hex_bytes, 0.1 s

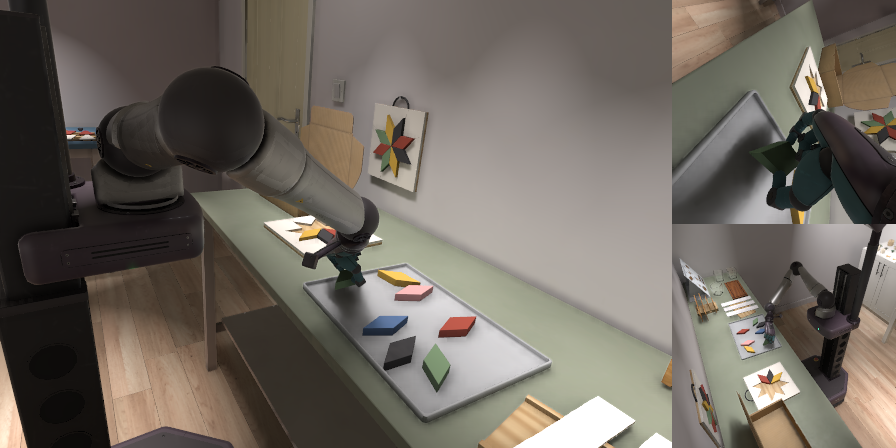R 65 421 799, 39 88 25, -53 -1 85, 23, tips 17 20 106, 17 72 107, 6 44 68, -10 40 60, -21 40 55. Base. Camera 465, 3 35 94, 100 -8 0

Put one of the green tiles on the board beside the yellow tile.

7CD9197C5845800881E9E8008008008008008008008007ED8018067EC800800800800800800
